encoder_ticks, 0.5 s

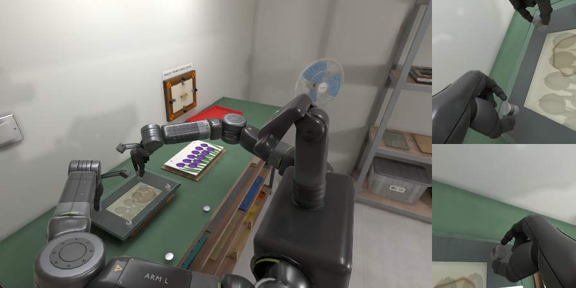R joints 107 19 -92 71 62 -79 80, 678 -96 78, 4 9 -100, 92 -39 1, 17, tips 16 24 124, 15 70 126, 7 43 72, -10 41 62, -22 40 57. L joints 114 26 -106 71 94 -50 7, 674 104 77, 9 12 -99, -79 61 0, 18, tips 15 -24 124, 15 -71 125, 6 -44 74, -10 -41 66, -22 -39 59. Torso joints 196. Base. Camera 45 435 652, 41 -77 -50, -88 -47 1
3260,2267,998,2861,2753,1149,2954,17,16,24,124,15,70,126,7,43,72,-10,41,62,-22,40,57,3346,2340,844,2854,3113,1476,2126,18,15,-24,124,15,-71,125,6,-44,74,-10,-41,66,-22,-39,59,196,0,0,2048

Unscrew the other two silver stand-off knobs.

3259,2101,969,2670,2739,897,3453,12,16,28,124,15,65,126,7,44,74,-10,40,66,-21,39,60,3178,2299,1166,2617,3294,1231,1275,12,15,-28,124,15,-66,125,6,-44,74,-10,-40,66,-21,-39,60,196,0,0,2048
